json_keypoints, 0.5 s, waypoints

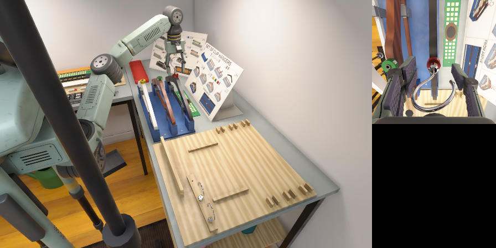R 678 409 236, -1 0 -100, 100 -6 -1, 62. Base. Camera 376 -520 681, 27 73 -63, 93 -37 -3
{"arm": {"points": [678.2, 408.6, 355.6, 636.8, 411.1, 235.8, 718.5, 406.1, 235.4]}, "base": [0.0, 0.0, 0.000]}

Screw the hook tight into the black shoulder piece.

{"arm": {"points": [678.4, 409.0, 356.0, 654.9, 374.6, 236.2, 701.0, 442.3, 235.7]}, "base": [-0.1, -0.4, 0.000]}
